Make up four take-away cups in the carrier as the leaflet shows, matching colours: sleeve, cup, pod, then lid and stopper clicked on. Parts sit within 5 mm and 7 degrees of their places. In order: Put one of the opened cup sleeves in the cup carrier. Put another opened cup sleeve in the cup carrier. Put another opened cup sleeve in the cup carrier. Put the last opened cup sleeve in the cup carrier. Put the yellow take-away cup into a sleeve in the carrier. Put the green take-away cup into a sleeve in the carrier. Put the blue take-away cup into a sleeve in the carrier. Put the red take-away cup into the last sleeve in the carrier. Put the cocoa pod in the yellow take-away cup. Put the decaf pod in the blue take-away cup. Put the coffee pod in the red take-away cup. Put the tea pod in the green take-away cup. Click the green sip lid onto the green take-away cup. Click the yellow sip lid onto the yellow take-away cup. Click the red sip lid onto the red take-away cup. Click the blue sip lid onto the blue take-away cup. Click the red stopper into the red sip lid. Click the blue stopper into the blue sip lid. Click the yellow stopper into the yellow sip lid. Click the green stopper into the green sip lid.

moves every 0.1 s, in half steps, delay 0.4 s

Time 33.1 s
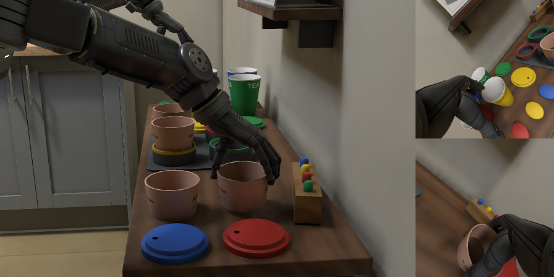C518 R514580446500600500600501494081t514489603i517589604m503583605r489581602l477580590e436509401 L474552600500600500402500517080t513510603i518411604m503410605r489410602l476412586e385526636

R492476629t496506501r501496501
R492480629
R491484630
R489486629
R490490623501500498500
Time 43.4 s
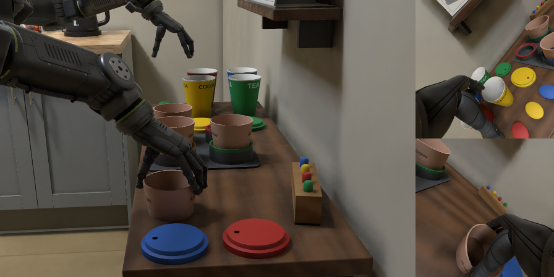C518 R484583443500600500600500495081t513486601i518590604m504583605r489581602l477581589e417513387 L474552600500600500402500517080t513510603i518411604m503410605r489410602l476412586e385526636

Rt501513503i499493502m500495500r500497500
hold
Rt499509502i499491503m500493500
hold
R498494499
R499482502
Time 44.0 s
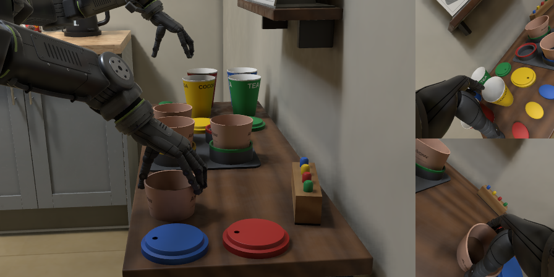C518 R484583443500600500600500495081t514489603i518591604m504584605r489582602l477582589e417513387 L474552600500600500402500517080t513510603i518411604m503410605r489410602l476412586e385526636

R501464510
R507446529
R512436555
R522430583e567460544
R528432605t497510502m500494500e587452565
R533434620
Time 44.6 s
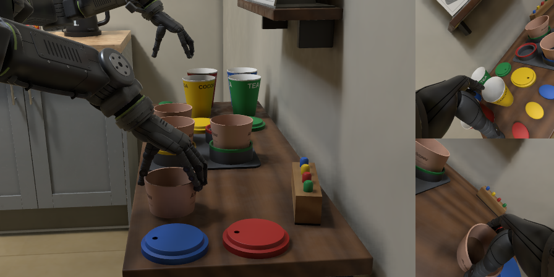C518 R484581443500600501600500495081t514488603i517590604m503584605r489581602l477582589e416512387 L474552600500600500402500517080t513510603i518411604m503410605r489410602l476412586e385526636

R534438627
R532442631
R529448631e581456610
R528454633e570446620
R526462637e562444631
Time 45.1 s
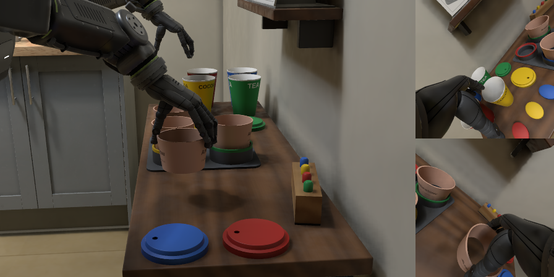C518 R489567460500600500600500494081t513489603i517590604m503584605r489581602l477582589e430504396 L474552600500600500402500517080t513510603i518411604m503410605r489410602l476412586e385526636

R525470638e550446639
R524480640e542462641
R524488640
R524500640
R525512638t498508502r501497501
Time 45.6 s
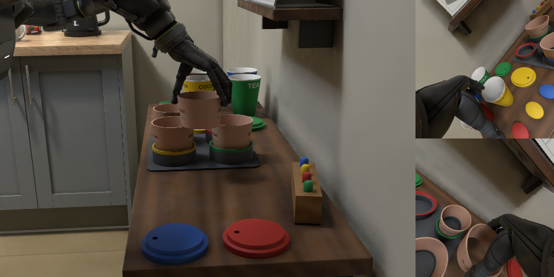C518 R496557488500600500600500494081t513489603i517590604m503584605r489581602l477582589e447494420 L474552600500600500402500517080t513510603i518411604m503410605r489410602l476412586e385526636

R527532623
R531554605
R529564578
R526560551
R518544529
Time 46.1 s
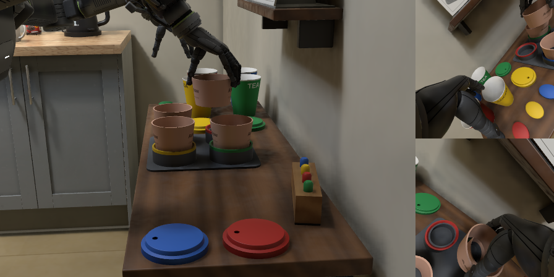C518 R502555518499600500600501494081t513488603i517590604m503584605r489581602l477582589e455491449 L474552600500600500402500517080t513510603i518411604m503410605r489410602l476412586e385526636

hold
hold
Rt500510503i500493502m501495501r500498500
hold
hold
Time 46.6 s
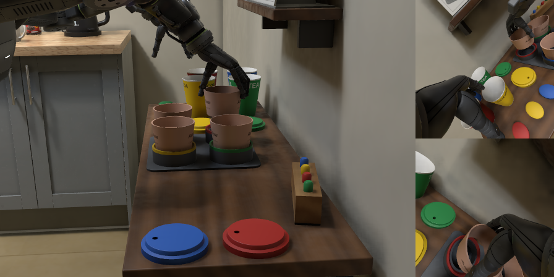C518 R508566535499600500600501495081t512487602i517589604m503583605r489581602l477582589e457501468 L474552600500600500402500517080t513510603i518411604m503410605r489410602l476412586e385526636

Ri500495502m500497500r500499500
hold
hold
R498500495
Rt501513503i499496501
hold
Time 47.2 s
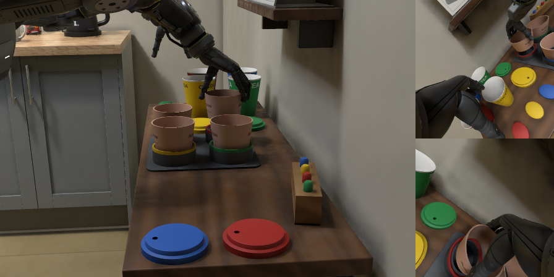C518 R509568536500600500600500495081t512484601i518588605m504582606r489580602l477582589e457502468 L474552600500600500402500517080t513510603i518411604m503410605r489410602l476412586e385526636

hold
Ri499493502m500496500r500498500
hold
R498500499
R497514498
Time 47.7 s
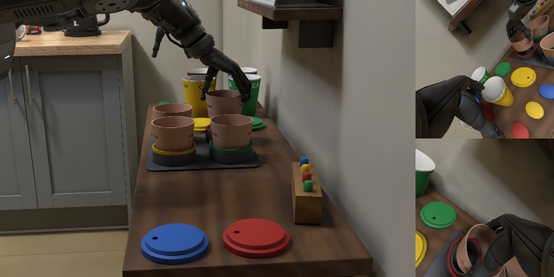C518 R509568535500600500600500495081t514488602i518590604m503583605r489581602l477582589e457502468 L474552600500600500402500517080t513510603i518411604m503410605r489410602l476412586e385526636

R496530500t497508502m500495500
R497540498501500498500
R497540498t498506501i500494502m500496500
R497526498t500503501i500499500m500499500r500499500
Rt501501500i500501499m500501500r500501500
Rt501500500i500502499m500502500r500502500l500501499
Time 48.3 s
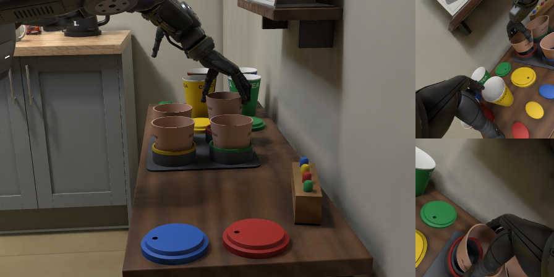C518 R509570535500600500600500495081t514488603i518591604m503583605r489581602l477582589e457503468 L474552600500600500402500517080t513510603i518411604m503410605r489410602l476412586e385526636

Rt501500500i500503498m500503500r500503500l500502499
Rt500499500i500504498m500503500r500503500l500503499
Rt500496499i500507496m500507499r500507500l500506497
Rt499493495i500513491m500512495r500515495l500510493
Rt498493495i500515489m500512495r501514495
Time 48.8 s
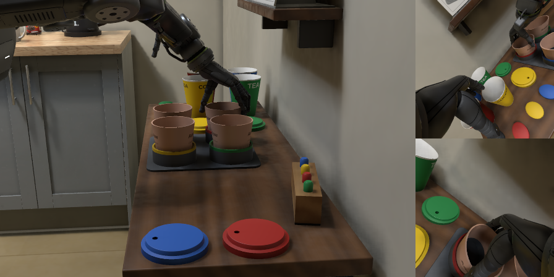C518 R509575535501600501600499495081t514486602i518591603m503584605r489581602l477582589e457506469 L474552600500600500402500517080t513510603i518411604m503410605r489410602l476412586e385526636

Rt498496496i500510492r501510495l500507495
R499498497t498500500i500500499m500503498
Rt500502501i500494504
Rt501502501i500493505l500503497
Rl499503497
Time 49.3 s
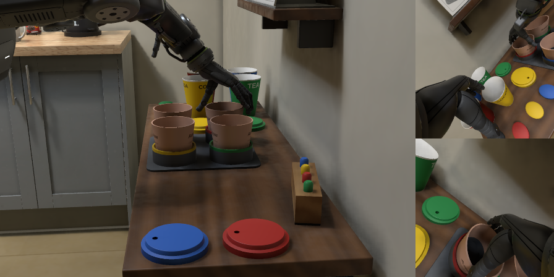C518 R508575535501600501600499495081t513478597i518602597m503596602r489595599l477590584e457506469 L474552600500600500402500517080t513510603i518411604m503410605r489410602l476412586e385526636

hold
hold
hold
Rl500503497 Lt500503499i500496498m500498499
Lt500510495i500489494m500493496r500496498l500498499
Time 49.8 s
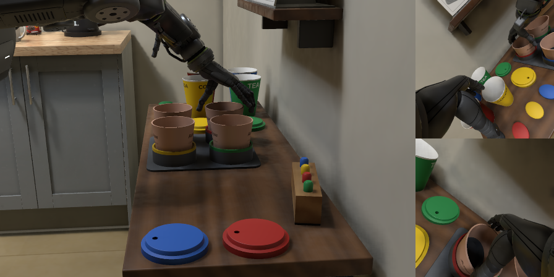C518 R509575535501600501600499495081t513479598i518599598m503599600r490599597l477593582e457506469 L474552600500600500402500517080t513510603i518411604m503410605r489410602l476412586e385526636

Lt498515491i500485491m500485491r500490494l500494496
Lt500517487i500482487m500484489r500483489l498487490
Lt500512490m500489492l498486487
Rl499503498 Li500492492m500492493l499490490
Lr500494495
Li500498498l500497496
R498496499 L499498497t500498502i500503503m500503503r500504503l501503503
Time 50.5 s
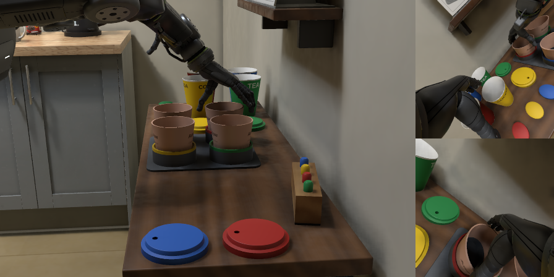C518 R509575535501600501600499495081t513480598i518599598m503599600r490599597l477594581e457506469 L474552600500600500402500517080t512527593i518396596m503395596r489397595l475404580e385526636

R498486499 L507502492t500492506i500509507m500509507l501505505
R497472496 L518508489t500491508i500507506m500506506r500505504l500501501
R494454485500498500500 L533518482t500491505i500505502m500502500r500504503l500499500
R489442471500496500500 L550526476t500503498i500503502m500501501l500501500e556532481
R478436442500494500500 L564532467t500502499i500504503m500504503r500505503e570536473
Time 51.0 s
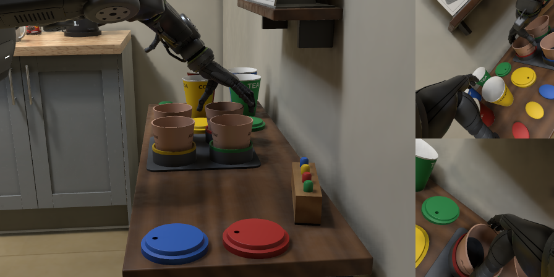C518 R509575535501600501600499495081t513480598i518599598m503599600r490599597l476597579e457506469 L474552600500600500402500517080t512530590i518392591m503391593r489392591l476400576e385526636

R467440412500490500500e498456398 L571534464501502498500t500502499i500503502m500504503e572530470
R458448387499488502500e490458371 L564530467t500498501i500502501m500504502e563522474
R453458372499486502500e480464360 L549524475t500497502e547514478
R449464366499484502500 L528512483t500493504i500502501
R448466365499482502500 L511504492t501480508i500511505m500506502
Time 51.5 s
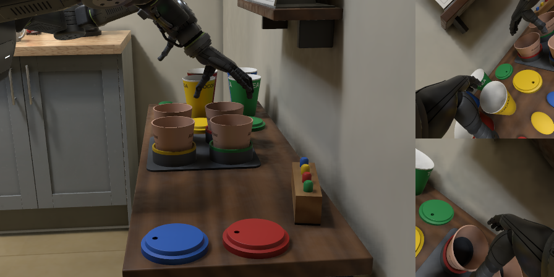C518 R507565530501600501600499497081t513479598i518599598m503599600r490599597l476597579e457500463 L483557596499600500402499518080t512525595i518400598m503398598r489399596l476404579e394532633

R446470364499482502500 Lt500498501i500499499m500499500
R447470362499482502500 Lt501488504i500505502m500503501
R449472363498482503500 Lt500509496i500494497m500497499l500501502
R450474361498480503500 Lm500498500
R449474363498480503500e394518371 Ll500500501
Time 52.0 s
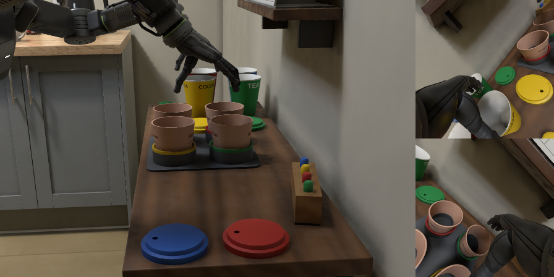C518 R497557504502600501600498508081t513479598i518599598m503599600r490599597l476597579e452492434 L491561592500600500402500518080t513512601i518407601m503403600r489401596l476404579e403535629

R447474362499482502500e381528378 Lm500499500
R446474364499484502500 Li500499500l500499499
R448474365499484502500 Lt500501500
R452476370499486502500 L498500499
R454478378499488502500
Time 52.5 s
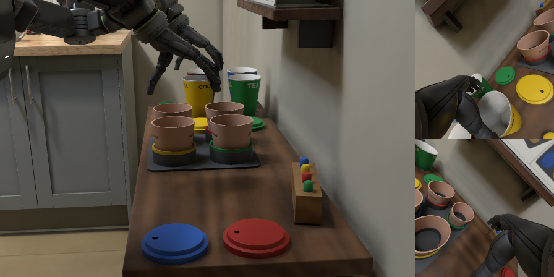C518 R486551475501600500597499522081t513479598i518599598m503599600r490599597l476597579e434492404 L492561592500600500402500518080t513519598i518402598m503400600r489401596l476404580e403535629

R462482401499492502500
R470486428499494502500
R482492458
hold
hold
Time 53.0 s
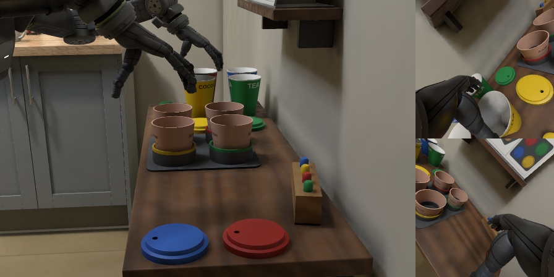C518 R476546448501600501595499532081t513479598i518599598m503599600r490599597l476597579e407505383 L492561592500600500402500518080t513520598i518401598m503401600r489401596l477405580e403535629

R498500499
hold
hold
hold
hold
R499498502 L497498501
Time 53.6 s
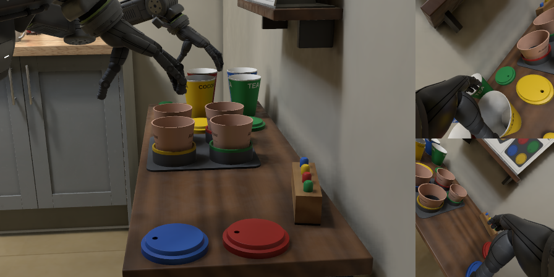C518 R473544441500600500594500534081t513479598i518599598m503599600r490599597l476597579e398511380 L492561592500600500402500518080t513520598i518401598m503401600r489401596l477405580e403535628

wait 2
R497500501 L496498500
hold
L497498501
hold
L499504502
L499514502
L499528502
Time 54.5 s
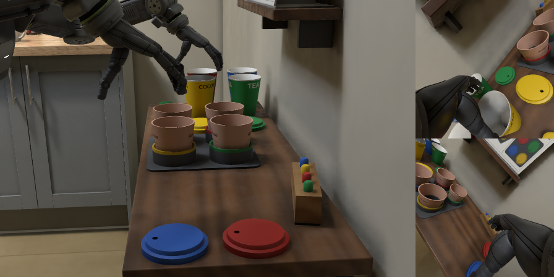C518 R473545441500600500594500534081t513479598i518599598m503599600r490599597l476597579e398511380 L491561592500600500402500518080t513520598i518401598m503401600r489401596l477405580e403535629

L499538502
R497498501 L500540500
L498534499
L498524499
hold
hold
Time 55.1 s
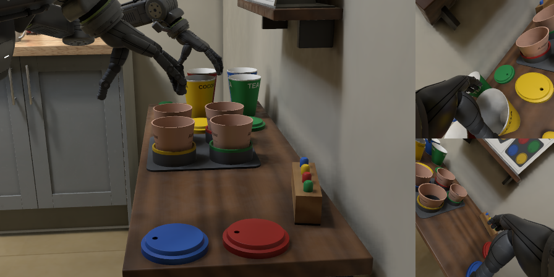C518 R473545441500600500594500534081t513479598i518599598m503599600r490599597l476597579e398511380 L491565592500600500402500518080t513520598i518401598m503401600r489401596l477405580e402536629

hold
Lt500495503i500505503m500505503r500504503l500510507
hold
Li500505503m500505503r500504503
Li500505503m500505503r500505503l500504502
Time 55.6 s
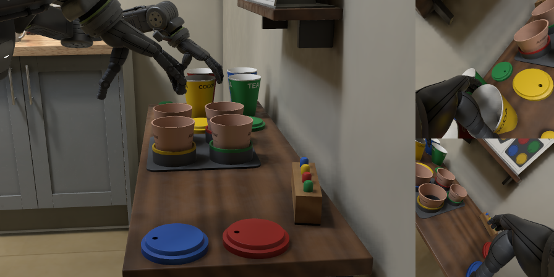C518 R473544441500600500594500534081t513479598i518599598m503599600r490599597l476597579e398511380 L492570592500600500402500518080t513520598i518401598m503401600r489401596l477405580e402538628

Lt500497502i500505503m500505503r500506503l500504502
Lt500495503i500505503m500505502r500506502l500504502
Lt500494503i500506502m500506501r500506501l500505502
Lt500498501i500501500m500505500l500505502
Lm500505500r500506500l500505502
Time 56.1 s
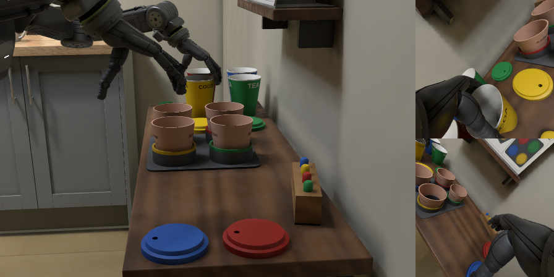C518 R473545441500600500594500534081t513479598i518599598m503599600r490599597l476597579e398511380 L492570592500600500402500518080t513515601i518407602m503407604r490406600l477416588e402538628

Lm500505500r500505500l499500500
Li500499500m500505500r500505500l500499500
Lt500491503i500501500m500501500r500501500l500493497
Lt500486504i500504501
Lt500483505i500506502m500502501
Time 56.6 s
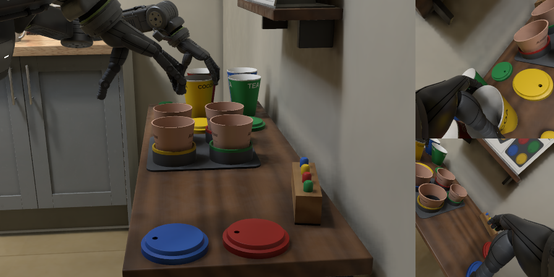C518 R473545441500600500594500534081t513479598i518599598m503599600r490599597l476597579e398511380 L492570592500600500402500518080t513515602i518410603m503415605r490415602l477423591e402538628

Lt499486504m500505501r500503501
Lt499489503m500506501r500505501l500501500
hold
Lr500504501l500499500
Ll500496498
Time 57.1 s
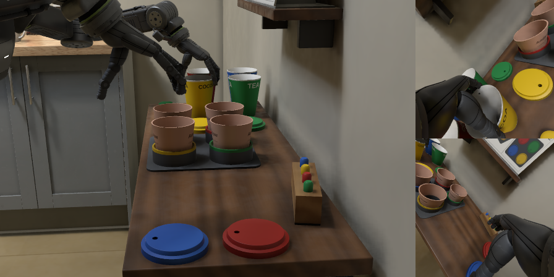C518 R473544441500600500594500534081t513479598i518599598m503599600r490599597l476597579e398511380 L491570592500600500402500518080t513510604i518410604m503414605r490415602l476417588e402538628

Li500505501l500495497
L497498501r500502500l500495497
L497490501
L498476499i500503501l500497498
L497458485t499491502m501505500r501503500
L495444465
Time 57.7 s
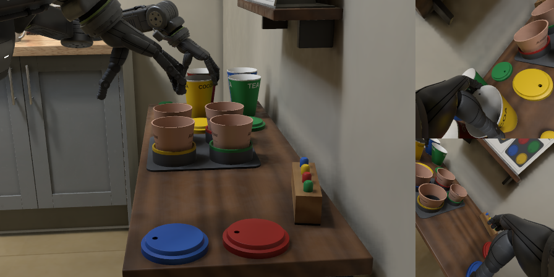C518 R473545441500600500594500534081t513479598i518599598m503599600r490599597l476597579e398511380 L492570592500600500402500518080t513509604i518412604m503415606r489417603l477415587e402538628

L491436438e533472494
L489434413e544458491
L487434396e554446487
L484438385e559442481
L483442380e567436471
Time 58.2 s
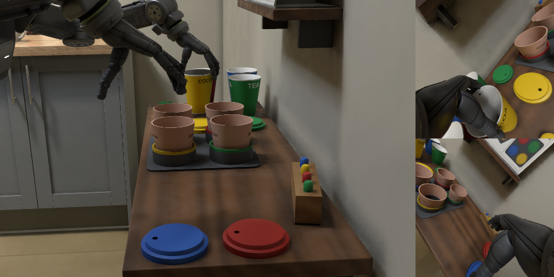C518 R473544441500600500594500534081t513479598i518599598m503599600r490599597l476597579e398511380 L491564590500600500402500518080t513508604i518413604m503416606r490417602l476410584e403536628

L482446377e567434467
L483448376e569426459
Re500494500 L482454373497502501500e571420448
L482462373e568414440
L481472370e566416432
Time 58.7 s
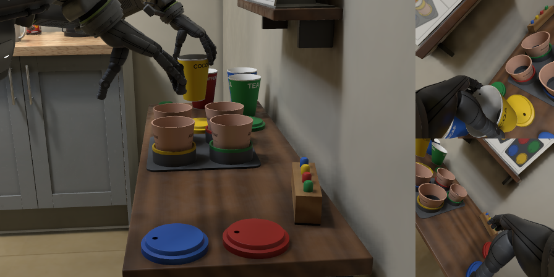C518 R473545441500600500594500534081t513479598i518599598m503599600r490599597l476597579e398511380 L489552571500600501402500518080t513508604i518413604m504416606r490418602l476410584e414526625

L480480369t499493502r500503501e563410416
L481488367e557406406
L481496367e552408396
L480500369t499488502i499507502m500508500e543410387
L481504375e532410378
